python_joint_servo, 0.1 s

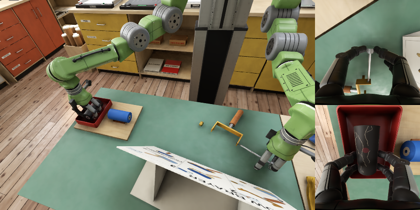R joints 43 31 37 24 37 -116 -92, 485 -582 46, -4 0 -100, 5 100 0, 42, tips 18 -29 146, 18 29 146, -18 28 146, -18 -30 146. L joints -3 6 61 28 141 117 -68, 576 168 32, 0 0 -100, 85 -53 0, 15, tips 18 21 146, 18 -9 146, -18 -64 146, -18 53 146. Torso joints 686. Base. Camera 884 -123 603, -65 -20 -73, -21 97 -8
right.servo_j([0.750, 0.546, 0.650, 0.422, 0.651, -2.023, -1.597])
right.gripper.move(0.042)
right.move_thumb(0.018, -0.029, 0.146)
right.move_index(0.018, 0.029, 0.146)
right.move_middle(-0.018, 0.028, 0.146)
right.move_ring(-0.018, -0.030, 0.146)
left.servo_j([-0.058, 0.110, 1.058, 0.497, 2.455, 2.045, -1.185])
left.gripper.move(0.015)
left.move_thumb(0.018, 0.021, 0.146)
left.move_index(0.018, -0.009, 0.146)
left.move_middle(-0.018, -0.064, 0.146)
left.move_ring(-0.018, 0.053, 0.146)
torso.move(0.686)
base.move(0.000, 0.000, 0.000)

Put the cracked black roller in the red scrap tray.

right.servo_j([0.749, 0.551, 0.641, 0.422, 0.645, -2.015, -1.601])
right.gripper.move(0.029)
right.move_thumb(0.018, -0.027, 0.145)
right.move_index(0.018, 0.025, 0.145)
right.move_middle(-0.018, 0.024, 0.145)
right.move_ring(-0.018, -0.026, 0.145)
left.servo_j([-0.059, 0.113, 1.056, 0.496, 2.455, 2.045, -1.184])
left.gripper.move(0.000)
left.move_thumb(0.018, -0.002, 0.136)
left.move_index(0.018, 0.023, 0.126)
left.move_ring(-0.018, 0.052, 0.146)
